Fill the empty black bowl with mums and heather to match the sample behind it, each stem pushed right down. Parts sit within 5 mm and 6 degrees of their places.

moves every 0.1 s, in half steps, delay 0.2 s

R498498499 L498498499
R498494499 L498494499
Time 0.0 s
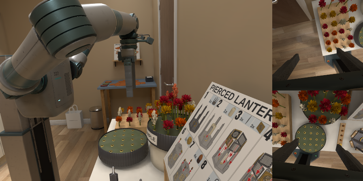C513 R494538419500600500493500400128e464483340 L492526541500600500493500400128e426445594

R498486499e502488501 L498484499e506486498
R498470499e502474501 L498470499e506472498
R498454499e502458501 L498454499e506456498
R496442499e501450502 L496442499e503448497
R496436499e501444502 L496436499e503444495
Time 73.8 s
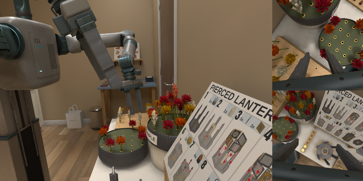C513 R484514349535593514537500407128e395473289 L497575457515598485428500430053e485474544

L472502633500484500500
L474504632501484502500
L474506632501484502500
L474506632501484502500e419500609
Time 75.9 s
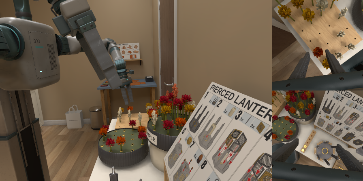C513 R483514349535593514537500407128e395473289 L485583522518598489451500413053e445482601

L498532501e512514490
L496518501e508506493
Le507500494
hold
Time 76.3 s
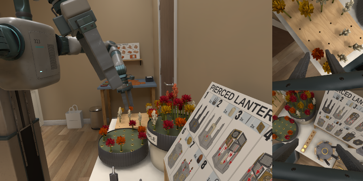C513 R484514350535593514537500407128e395473289 L485592522518598490451500413053e447486599

L498498501500500500480
hold
hold
hold
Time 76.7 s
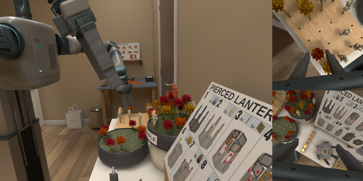C513 R483514349535593514537500407128e395473289 L485593522518598490451500413053e447486599

L498484501
L498456501500500500492
L498422501
L498390499
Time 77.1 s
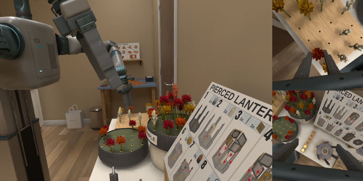C513 R484514349535593514537500407128e395473289 L485592522518598490451500413039e447486599

L496380480e495442504
L494384452e525442478
L491402419e559442452
L490418395
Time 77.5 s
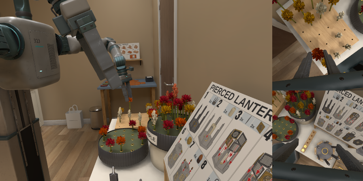C513 R483514350535593514537500407128e395473289 L485574520519598489451500413039e444479601

L488436379
L486452371
L485476369e602478377
L485504369
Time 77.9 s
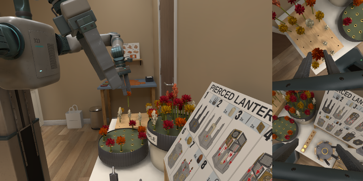C513 R484514349535593514537500407128e395473289 L483561502518598490451500413039e456470591

L487528368
L487540368
L486546371e574540360
L485546375e561542359
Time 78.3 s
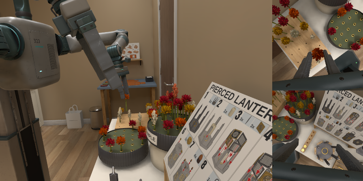C513 R483514349535593514537500407128e395473289 L481562480518598491451500413039e473468570

L487540391e546536378
L489532412498502499500
L492520442
L494510471
